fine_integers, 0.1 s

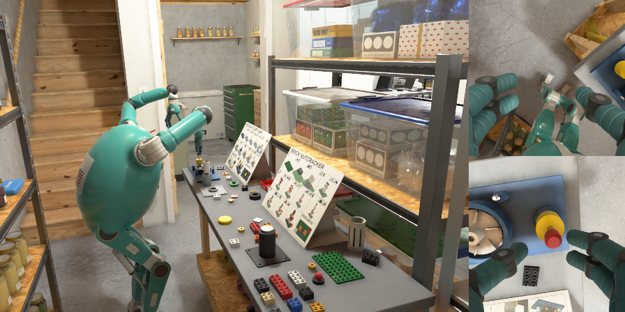R 470 162 118, 0 7 -100, 29 95 7, 37, tips 0 -27 145, 12 27 146, -12 27 146. L 395 351 243, -1 0 -100, 51 -86 0, 55, tips 0 37 146, 12 -35 146, -12 -35 146. Base. Camera -364 -1797 683, 46 84 -27, 87 -49 -3
47022,16172,11827,-4646,-30992,-1069,3692,0,-2724,14528,1151,2678,14618,-1152,2677,14600,39518,35137,24266,30276,8358,-87,5516,0,3681,14571,1151,-3547,14641,-1151,-3544,14638,0,0,0

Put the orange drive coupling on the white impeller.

48471,13015,13936,-4787,-30970,-1062,3690,0,-2744,14524,1151,2694,14621,-1152,2681,14604,39538,35092,24269,30279,8359,-88,5524,0,3650,14567,1151,-3564,14628,-1152,-3530,14636,-1,-17,-1
